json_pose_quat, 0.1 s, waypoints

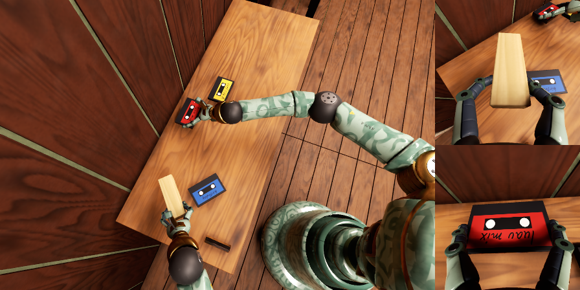R 685 -199 32, 83 1 -56, 1 -100 0, 83, tips 0 -53 94, 0 53 94. L 585 101 100, 54 -54 -65, -71 -71 0, 33, tips 0 25 96, 0 -19 96. Camera 448 114 730, 15 -32 -93, -93 -38 -2
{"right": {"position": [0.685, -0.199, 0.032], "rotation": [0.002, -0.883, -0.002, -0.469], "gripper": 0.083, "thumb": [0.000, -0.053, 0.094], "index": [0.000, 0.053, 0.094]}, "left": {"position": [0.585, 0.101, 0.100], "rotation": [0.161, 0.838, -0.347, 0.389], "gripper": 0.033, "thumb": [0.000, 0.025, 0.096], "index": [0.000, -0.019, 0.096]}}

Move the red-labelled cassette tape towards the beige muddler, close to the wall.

{"right": {"position": [0.684, -0.199, 0.032], "rotation": [0.003, -0.883, -0.005, -0.469], "gripper": 0.082, "thumb": [0.000, -0.032, 0.100], "index": [0.000, 0.019, 0.100]}, "left": {"position": [0.585, 0.102, 0.101], "gripper": 0.019, "thumb": [0.000, -0.005, 0.083], "index": [0.000, 0.020, 0.070]}}
